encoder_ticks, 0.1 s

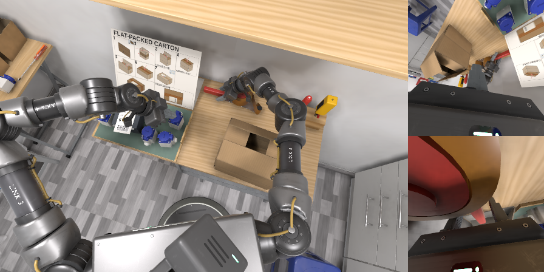R joints 77 27 -104 47 -40 27 56, 714 -238 23, 25 52 -82, -90 44 0, 56. L joints 117 22 -106 111 -42 15 107, 492 -4 313, 7 -54 -84, 99 12 0, 0. Torso joints 765. Base. Camera 143 -64 1046, 33 -5 -94, -14 -99 1
2928,2350,869,2580,1597,2350,2690,56,3383,2298,845,3311,1570,2223,3260,0,765,0,0,2048

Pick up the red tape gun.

2927,2347,868,2573,1598,2353,2689,16,3382,2298,845,3310,1570,2224,3259,0,765,0,0,2048
